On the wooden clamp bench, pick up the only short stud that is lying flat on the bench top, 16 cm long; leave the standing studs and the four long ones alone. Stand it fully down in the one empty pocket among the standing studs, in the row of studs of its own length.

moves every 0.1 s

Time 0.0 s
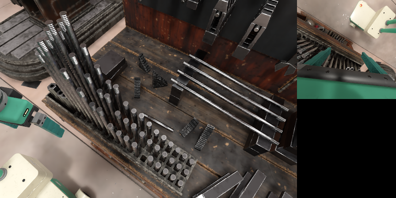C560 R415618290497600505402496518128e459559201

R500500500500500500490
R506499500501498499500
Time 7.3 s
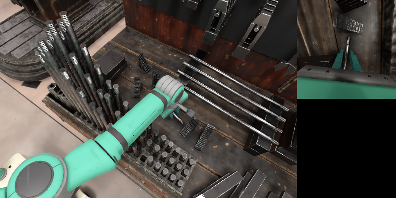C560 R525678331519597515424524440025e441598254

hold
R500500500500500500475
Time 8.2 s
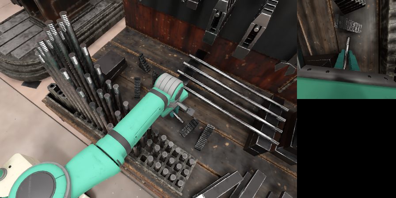C560 R524673330520597515424525440017e446595248

R492458493
R491457493
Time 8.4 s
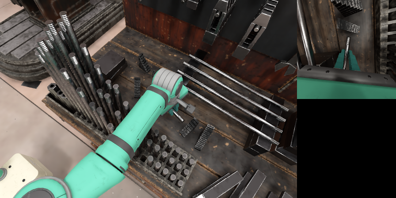C560 R523665329520597515424525440017e450591241

R492460494
R493467495
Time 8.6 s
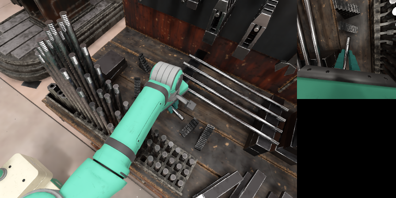C560 R521656327520597515424525440017e453586237

R495474496
R497481497
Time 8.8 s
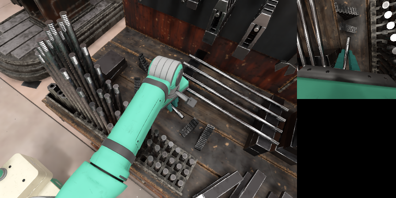C560 R520651327519597515424525440017e454583234

R498488498
hold
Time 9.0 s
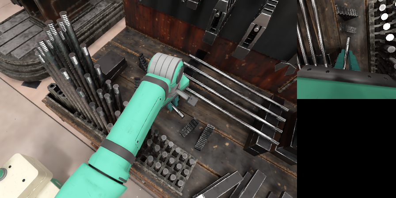C560 R519648326519597515424524440017e454581234

hold
hold
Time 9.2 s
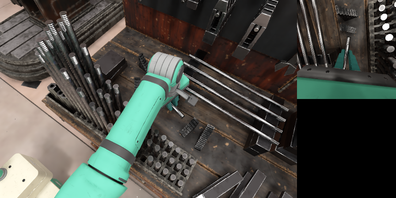C560 R519648326519597515424524440017e454581234

R501489494500497496500e506498486
R504477486500493492500e511491470
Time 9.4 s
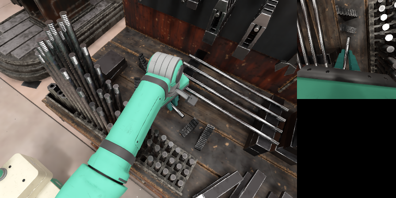C560 R519647326521597515426526438017e455581232

R507464476499490488500
R507458472499487485500
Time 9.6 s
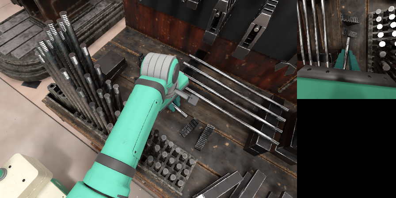C560 R521640321528595516433532433017e458577223

R506454469499485483500
R506454468498484483500
